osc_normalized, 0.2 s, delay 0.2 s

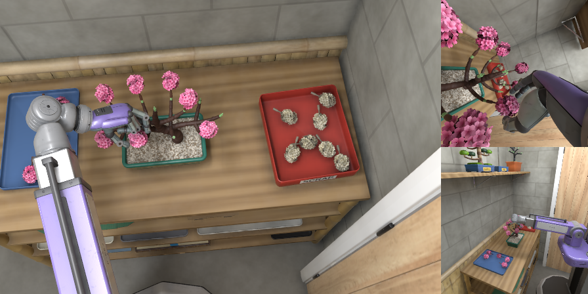R 531 -200 1019, -42 -33 -84, 21 -94 26, 48, tips 13 12 122, 25 75 123, 6 76 123, -8 29 65, -17 31 57. Base. Camera 9 -212 2053, 36 -15 -92, -39 -92 0

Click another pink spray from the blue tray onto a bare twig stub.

[0.158, 0.179, 0.149, -0.040, -0.170, -0.022, -0.52, -0.001, -0.011, 0.004, 0.003, 0.018, 0.002, 0.000, 0.029, 0.000, -0.002, 0.008, 0.037, 0.000, 0.006, 0.020, 0.000, 0.000, 0.000]
